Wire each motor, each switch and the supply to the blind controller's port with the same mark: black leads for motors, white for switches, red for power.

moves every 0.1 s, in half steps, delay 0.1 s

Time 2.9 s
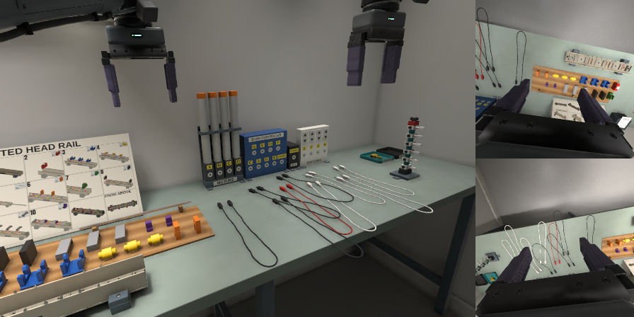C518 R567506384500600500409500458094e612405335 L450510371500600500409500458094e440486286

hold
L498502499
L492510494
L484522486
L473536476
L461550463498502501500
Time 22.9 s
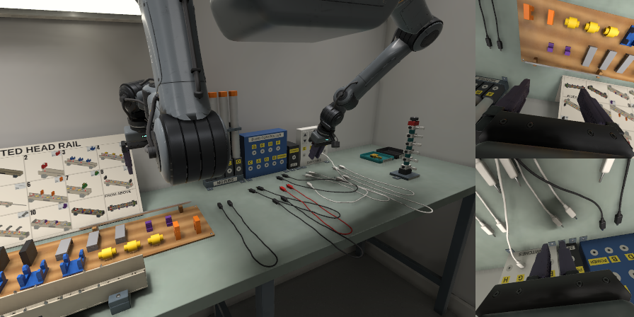C518 R573588505482590540409500458020e640472461 L427560418490597523409500458094e478522332

R435510411500502500500
R434508414
R435510411
R437510411
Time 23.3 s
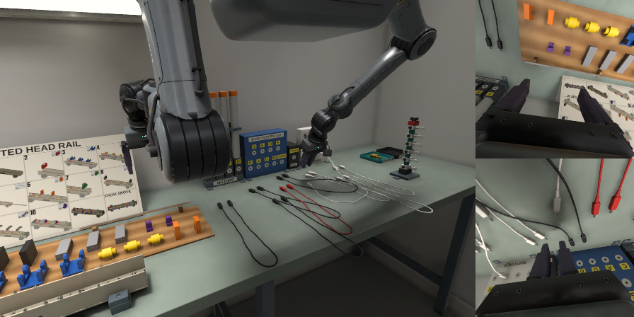C518 R559590485483590540409500459020e635480461 L427560418490597523409500458094e478522332

R438508413e468548498
R435508411e460552498
R434508412e453558496
R435510411e445560494
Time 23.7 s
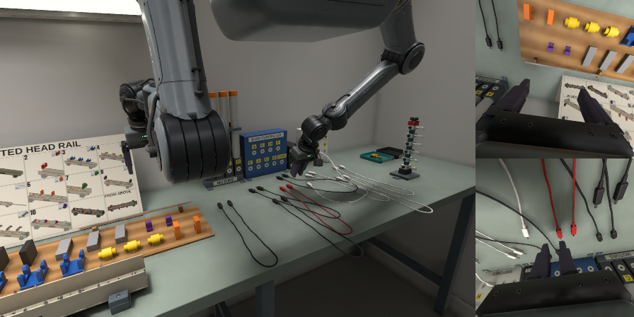C518 R544592465483590540409500459020e627492460 L427560418490597523409500458094e478522332

R438508413e435560496
R439508417e423556499
R443508424e416550503
R453506438e424538503
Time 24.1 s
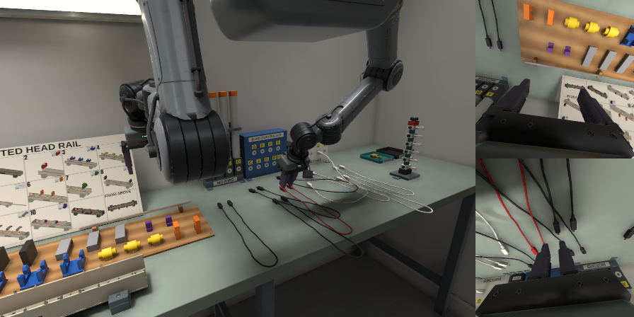C518 R531594447483590539409500459020e610504460 L427560418490597523409500458094e478522332

R468504457
R483502475
R494500491
hold
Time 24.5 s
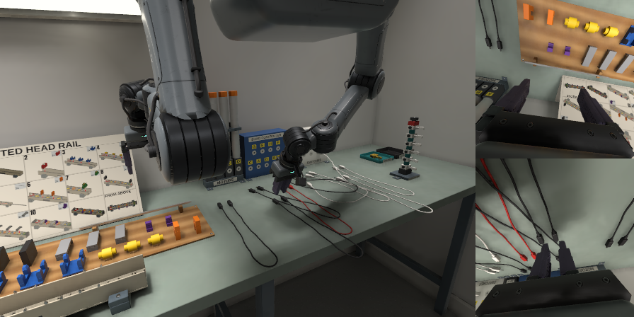C518 R526594440483590540409500459020e602508460 L427560418490597523409500458094e478522332

hold
hold
R494510510501498502500
R491520519501496502500
R494534516500496500500
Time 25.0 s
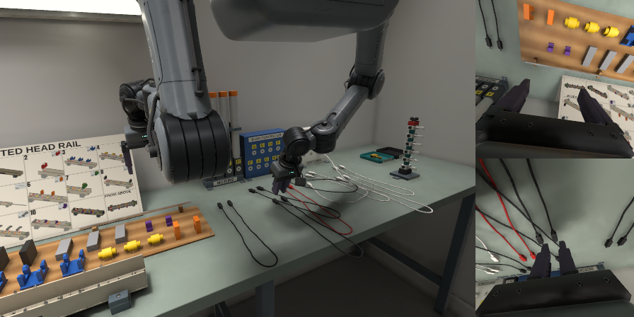C518 R525596442481590540409500458020e604508459 L427560418490597523409500458094e478522332

R497544511
R497542505498498501500
R498532501
R500516500
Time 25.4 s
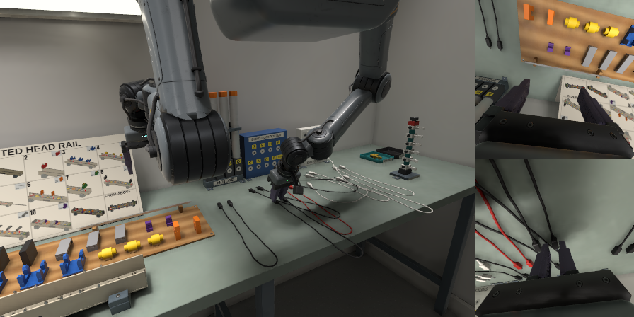C518 R524605444481590539410500456020e605511454 L427560418490597523409500458094e478522332

R500504500
hold
hold
R500502500500500500480
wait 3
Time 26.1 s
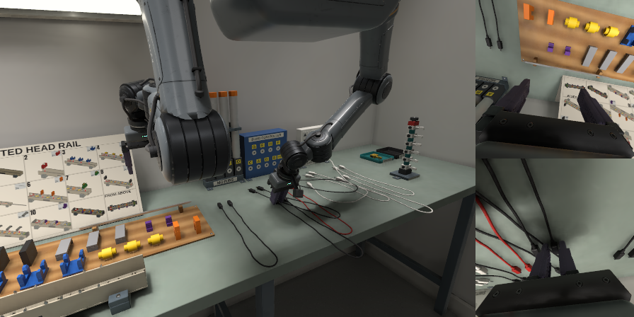C518 R524606444481590539410500456020e604511454 L427560418490597523409500458094e478522332

hold
hold
R500492500
R499480498
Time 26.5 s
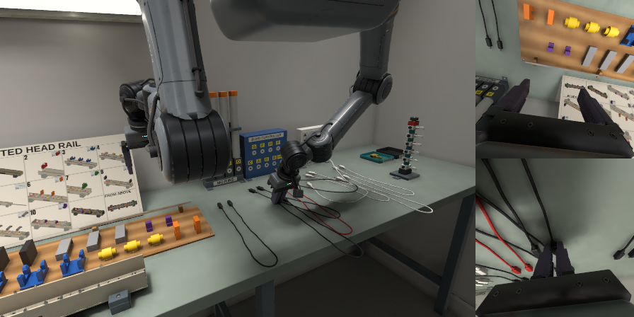C518 R524605444481590539410500456012e605511454 L427560418490597523409500458094e478522332

R485470504
R457468517
R428474531
R414480541500502500500
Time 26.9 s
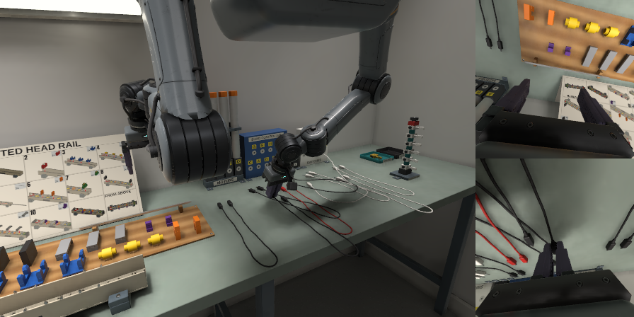C518 R516599447481590539410500456012e602512454 L427560418490597523409500458094e478522332

R408484545e454526481
R407484547
R407482549
R409484547
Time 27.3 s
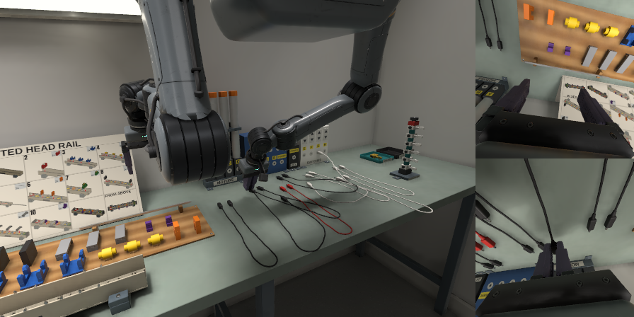C518 R495595458481590539410500457012e591518449 L427560418490597523409500458094e478522332

R408486545
R407484547500502500500
R411484546
R420488544
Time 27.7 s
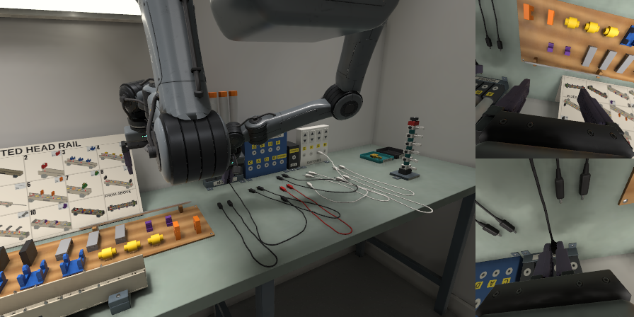C518 R475592468482590539409500458012e573521445 L426560418490597523409500458094e478522332

R439494537
R463502530
R483506521
R494504510
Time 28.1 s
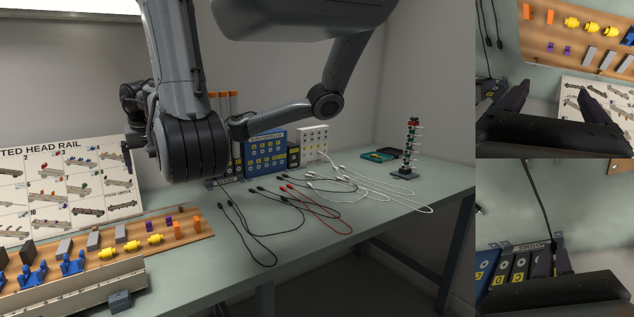C518 R465592475482590539409500458012e563520445 L427560418490597523409500458094e478522332

hold
hold
hold
R498498507
R493496514
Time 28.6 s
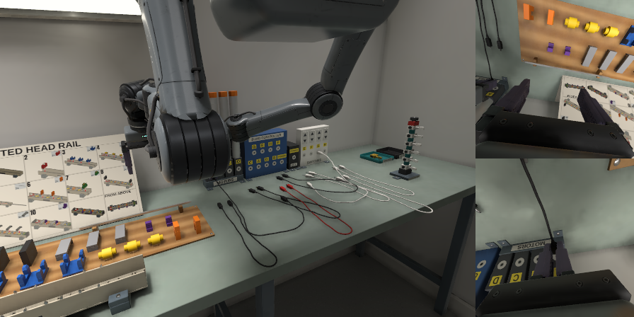C518 R465592475482590539409500458012e562519445 L427560418490597523409500458094e478522332

R489496520501500502500
R489498521502500501500
R487494528
R485492531505500503500
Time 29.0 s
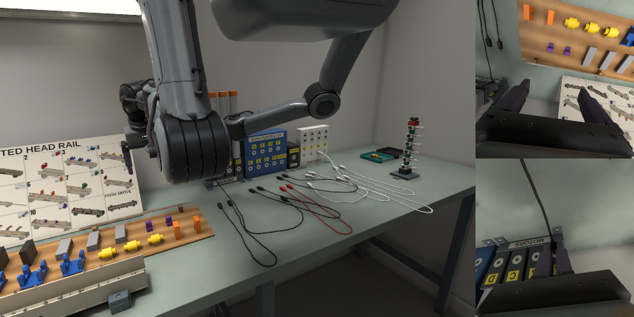C518 R464592478482590539409500458012e560519446 L427560417490597523409500458094e478522332

R487492528
hold
hold
R490494517
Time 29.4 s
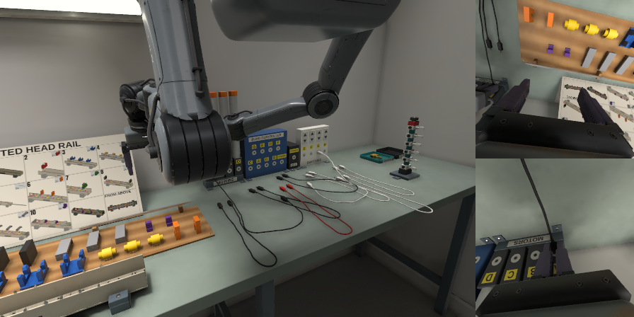C518 R463592479482590539409500458012e559518446 L427560417490597522409500458094e478522332

R494496510503502503500e503496510
R497498503501500502500
R501498498
hold
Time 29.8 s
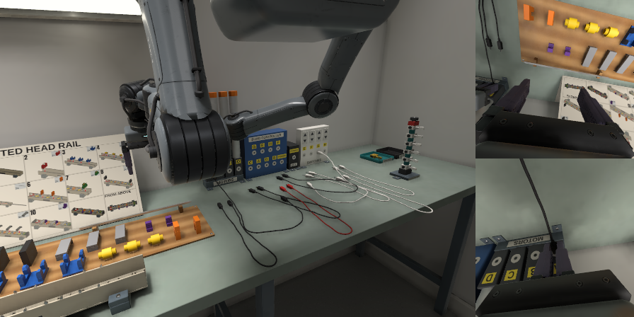C518 R463592479482590539409500458012e560518446 L427560418490597523409500458094e478522332

R501500498
hold
hold
R501500496499500498510
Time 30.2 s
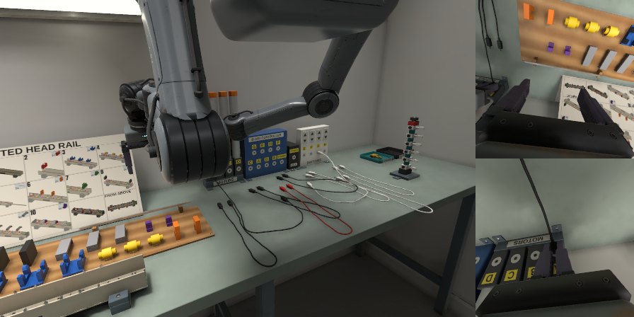C518 R463592479481590540409500458012e560518447 L427560418490597523409500458094e478522332

R501500496499500498508
hold
hold
hold
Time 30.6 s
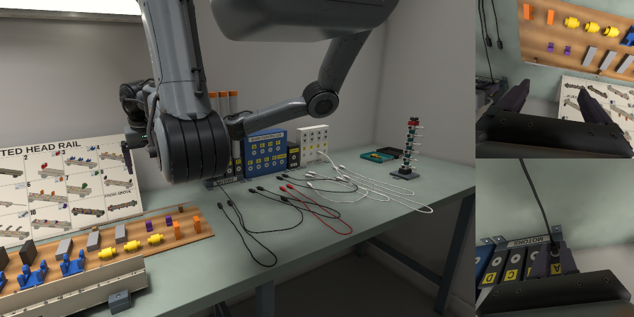C518 R463592479482590539409500458022e560518446 L427560418490597523409500458094e478522332

R501500502
R501492498
R504478491
R523474484500496500500
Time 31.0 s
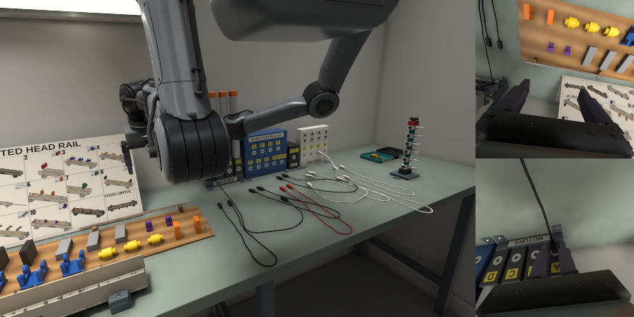C518 R464590478482590539409500458020e561519446 L427560418490597523409500458094e478522332

R548480477500490500500
R576494474500482500500
R592510474500476500500
R601520474500474500500
